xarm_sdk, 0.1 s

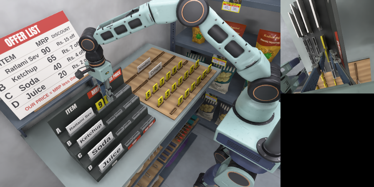R 550 307 222, -1 0 -100, 100 1 -1, 20. Base. Camera -25 639 847, 52 -48 -70, -75 -66 -10
arm.set_servo_cartesian([549.8, 307.1, 221.8, -179.7, -0.2, 90.8])
arm.set_gripper_position(123)
base.move(0.0, 0.0, 0.0)

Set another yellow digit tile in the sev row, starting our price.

arm.set_servo_cartesian([549.8, 307.1, 233.8, -179.8, -0.2, 90.8])
base.move(0.1, 0.0, 0.0)
